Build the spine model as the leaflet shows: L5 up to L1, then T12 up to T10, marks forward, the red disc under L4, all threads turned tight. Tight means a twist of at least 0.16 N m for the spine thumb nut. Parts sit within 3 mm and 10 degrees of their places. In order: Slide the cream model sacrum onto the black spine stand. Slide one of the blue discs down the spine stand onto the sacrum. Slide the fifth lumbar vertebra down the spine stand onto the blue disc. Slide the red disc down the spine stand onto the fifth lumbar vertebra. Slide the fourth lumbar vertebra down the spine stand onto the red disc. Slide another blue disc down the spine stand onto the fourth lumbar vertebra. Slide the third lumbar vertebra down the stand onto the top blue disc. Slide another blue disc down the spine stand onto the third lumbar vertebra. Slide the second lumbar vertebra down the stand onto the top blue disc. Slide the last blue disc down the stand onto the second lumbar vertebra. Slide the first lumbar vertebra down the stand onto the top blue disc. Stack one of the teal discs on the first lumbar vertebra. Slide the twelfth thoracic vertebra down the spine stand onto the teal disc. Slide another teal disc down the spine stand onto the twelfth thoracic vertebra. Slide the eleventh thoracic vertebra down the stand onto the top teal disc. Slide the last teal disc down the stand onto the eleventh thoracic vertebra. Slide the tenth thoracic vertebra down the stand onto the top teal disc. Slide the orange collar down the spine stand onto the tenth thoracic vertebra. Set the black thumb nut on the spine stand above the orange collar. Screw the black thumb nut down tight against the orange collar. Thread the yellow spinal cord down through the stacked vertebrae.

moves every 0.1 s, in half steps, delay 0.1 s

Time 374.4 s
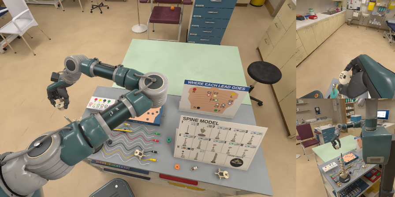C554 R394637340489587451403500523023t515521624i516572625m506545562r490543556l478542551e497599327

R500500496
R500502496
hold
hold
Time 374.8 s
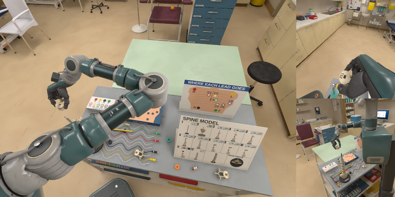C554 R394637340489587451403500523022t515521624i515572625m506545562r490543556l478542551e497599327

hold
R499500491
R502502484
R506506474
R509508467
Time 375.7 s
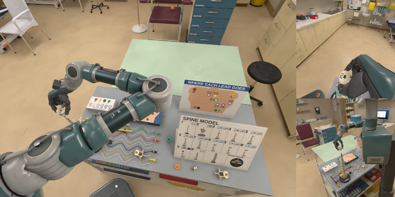C554 R396639333489587451403500522022t515521624i515572625m506545562r490543556l478542551e501598323

hold
hold
hold
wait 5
R499504497
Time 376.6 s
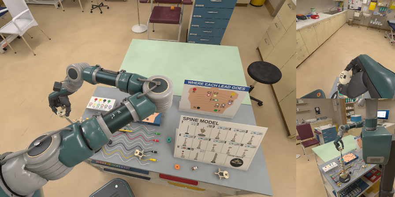C554 R396640332489586451402500522022t515521624i515572625m506545562r490543556l478542551e501598322

R499508497
R497512497
R498512495
R500512496
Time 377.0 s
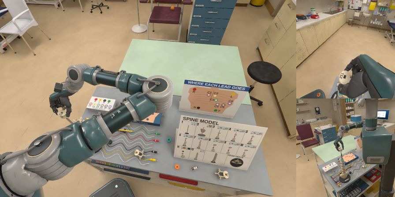C554 R396642332489586451402500522022t515521624i515572625m506545562r490543556l478542551e501598322

R500508496
R499504497
hold
hold
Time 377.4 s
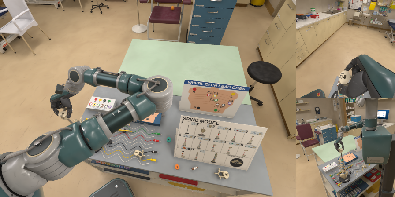C554 R396644332489586451402500522022t515521624i515572625m506545562r490543556l478542551e501598322

hold
R499504497
R499512497
R499526497
R499540497
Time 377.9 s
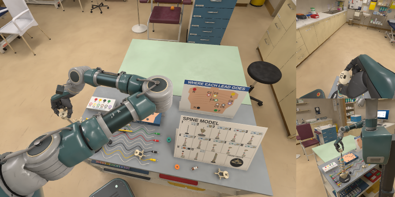C554 R396645332489586451402500522022t515521624i515572625m506545562r490543556l478542551e501598323

R499560497
R499572497
R499578497503500499500
R499572497t500511498i501488498
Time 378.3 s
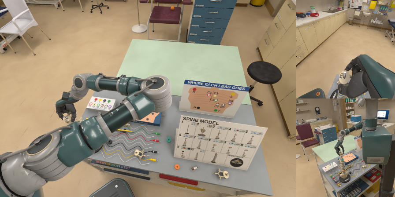C554 R396656332489586451402500522023t515521624i515572625m506545562r490543556l478542551e499599324

R499552497t501513497i502486497
R499528497t500513497
R499510497
hold
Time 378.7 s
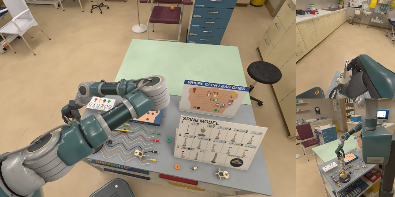C554 R396667332489587451402500522022t516521624i515572625m506545562r490543556l478542551e498601326

hold
Rt500510498i501490498
Rt500503500i500497500
R499498497t500499500i500501500
Rt500499500i500501500
Rt500498500i500501500
Rt500498500i500502500
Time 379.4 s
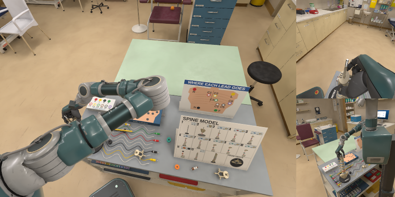C554 R396668332489587452402500522025t516520624i516574625m506545562r490543556l478542551e498601326

Rt500496500i500504500m500499502r500499501l500499501
Ri500504500m500498506r500499502l500500503
Rm500498507r500498506l500499504
Rt499499500m500499507r500499504l501497504
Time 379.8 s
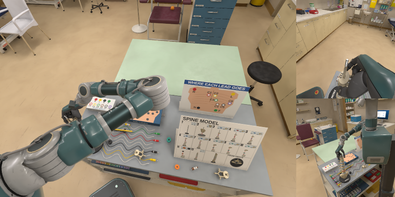C554 R396667332489587452402500522030t516516624i515578625m506544567r490542557l478541553e498601326

Rm500500505r500498506l501498505
Rm500501504r500499505
R499496497r500499503
R499490497m500500501r500500502l500500501
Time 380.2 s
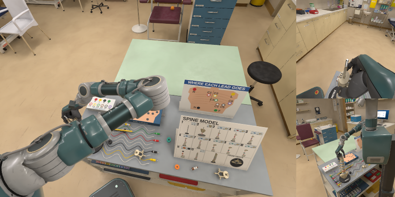C554 R396667332489587452402500522031t515515624i515578625m506544573r490540565l478539558e498601326

R499484497
R501474503
R504466512
R508458529l501500501
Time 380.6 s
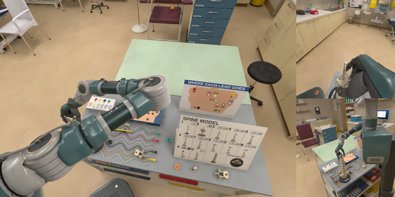C554 R396664333489587452402500522031t515515624i515578625m506544574r490540566l478539559e498600326

R509458542
R510464549
R511472548
R508480538
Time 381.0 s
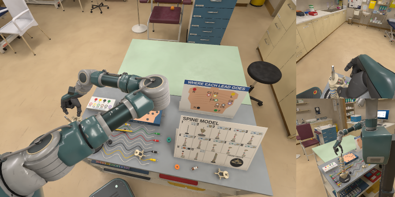C554 R399656342489587452402500522031t515515624i515578625m506543574r490540566l479539560e498600326

R506488524
R503494510500500500500
hold
hold
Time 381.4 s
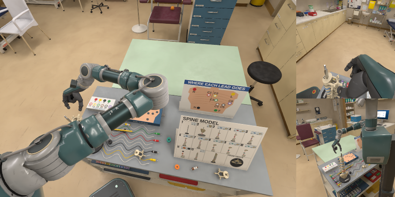C554 R400654347489587451402500522031t515515624i515578625m506543574r490540566l479539560e498600327

hold
Rt500499500i499502500
Rt500493501i499509501
Rt500484501i500518500
Rt500478499i500519499
Rt500480498i500517498
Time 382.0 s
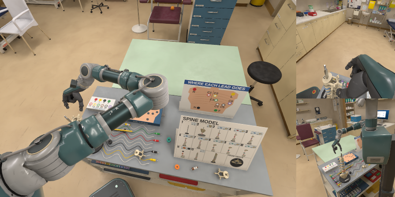C554 R400654347489587452402500522044t515507625i515589626m506543574r490540566l479539560e498600327

hold
hold
Ri501501500
hold
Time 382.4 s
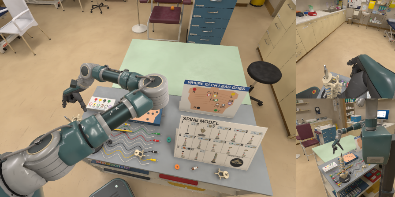C554 R400654347489587452402500522071t515488623i515605624m506543574r490540566l479539560e498600327

hold
B499498495
B494494482
B488488463
B482484447
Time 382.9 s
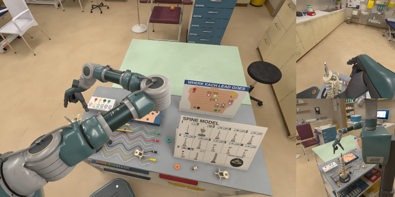C554 R404654347488587452403501525072t515488623i516605624m506543574r490540566l479539560e500600325

R507498494 B480481437
B479480437
B482482445
B487488461
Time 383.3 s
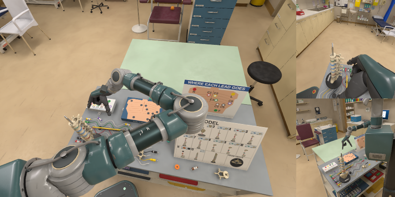C554 R435654342480587455409500541072t515488623i516605624m506543574r490540566l479539560e523600305

B494495481
hold
hold
hold
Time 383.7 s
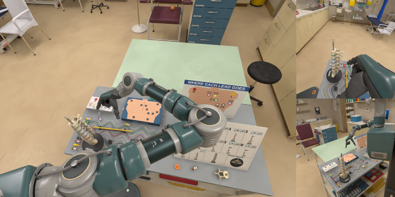C554 R442654339477587456411500546072t515488623i516605624m506543574r490540566l479539560e532600295

hold
hold
hold
hold
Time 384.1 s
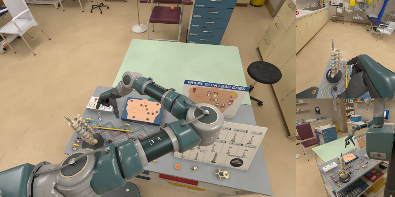C554 R442654340477587456411500546072t515488623i516605624m506543574r490540566l479539560e531600295

hold
hold
hold
R508502501500494500500t500509501i499496501
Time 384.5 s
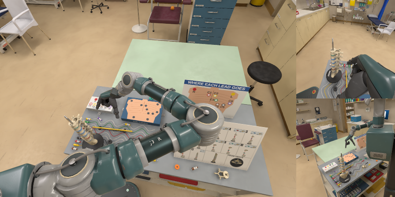C554 R442654340478587456411500546072t515488623i516605624m506543574r490540566l479539560e532600296

R519504507501488498500t500515502i499491502
R528512516499478497500t501514499i500488501
R536522519499468497500t500512493i500487496
R543540522499458497500t500512486i500490492
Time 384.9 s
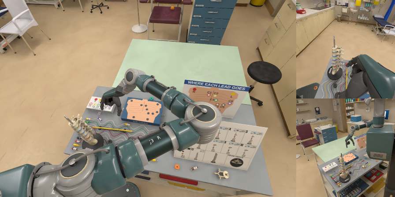C554 R447656342483587453407501536050t515503623i515593626m506543574r490540566l479539560e531601298

R550556520501448498500t500510485i500489485
R556574516503440499500t501505491i501492488
R558584512502434501500t501503495i501497492
R561592503502436501500t500501500i500500501
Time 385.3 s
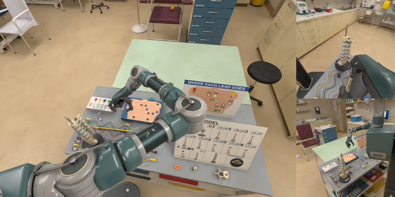C554 R459668347502587451400501499031t516515608i516579610m506543574r490540566l479539560e525606307

R565594494501440503500t500505499i500496500m500500499r500500498l500500498
R574590487501448503500t500501500i500498499m500500501r500500499l500500499
R582584483499454502500t500504499i501496497m500500499r500500499l500500499e480524518
R592578481502460501500t500498499i500501498m500500501r500500501l500500501e487518510
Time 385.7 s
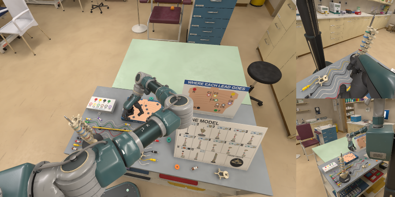C554 R474687347518587455408498460027t516518607i516576609m506543574r490540565l479539559e519614315

R597574479502464501500e491518505
R598574477502466501500
R596578476502464501500
R590586474504462500500
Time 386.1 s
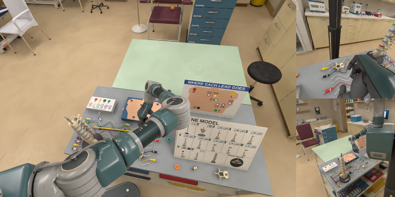C554 R494703343528588461422497438029t516517607i516577608m506543575r490540566l479539559e517618316

R583590475506462500500
R574588476506462500500
R564580476506464500500
R551568480506470500500
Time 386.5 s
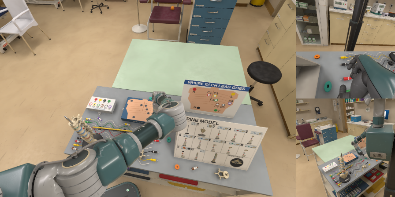C554 R512721339536589471441498420029t516517607i516577608m506543575r490540566l479539559e514625316

R541554484504476501500
R529538488502482501500
R516524491502488501500
R509512495503494499500
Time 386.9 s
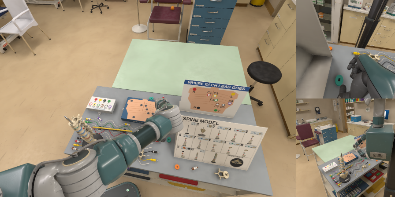C554 R520731337539590479454499411029t516517607i516577608m506543575r490540566l479539559e511631316

R501504496e495500507
hold
hold
hold
